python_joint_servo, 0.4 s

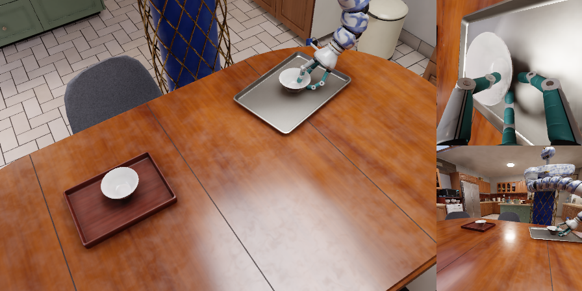R joints -17 32 -20 -8 -11 -34 -21, 617 137 30, -14 -65 -75, 16 73 -66, 34, tips 0 -25 147, 22 13 147, -21 12 147. Torso joints 513. Camera 1448 -650 1027, -58 27 -77, 51 86 -7
arm.servo_j([-0.291, 0.559, -0.355, -0.134, -0.186, -0.597, -0.359])
arm.gripper.move(0.034)
arm.move_thumb(0.000, -0.025, 0.147)
arm.move_index(0.022, 0.013, 0.147)
arm.move_middle(-0.021, 0.012, 0.147)
torso.move(0.513)

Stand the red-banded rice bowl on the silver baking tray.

arm.servo_j([-0.360, 0.585, -0.321, -0.146, -0.157, -0.601, -0.384])
arm.gripper.move(0.064)
arm.move_thumb(0.000, -0.040, 0.147)
arm.move_index(0.035, 0.020, 0.147)
arm.move_middle(-0.035, 0.020, 0.147)
